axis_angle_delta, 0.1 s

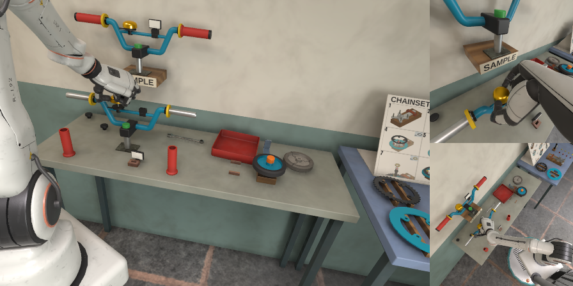R 558 370 973, 24 40 -88, 86 -50 0, 28, tips 26 32 155, 24 99 156, 9 64 89, -15 60 79, -31 59 72. Base. Camera -29 -403 1377, 74 42 -52, 54 -83 10

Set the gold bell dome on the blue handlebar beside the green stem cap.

position: 0.0 0.0 -0.6; rotation: 0.16 0.85 -0.49 0.1; gripper: 1.3; thumb: 0.1 1.4 -0.4; index: 0.2 -1.3 -0.4; middle: 0.0 0.0 0.0; ring: 0.0 0.0 0.0; little: 0.1 0.0 0.1
base: 0.0 0.0 0.0
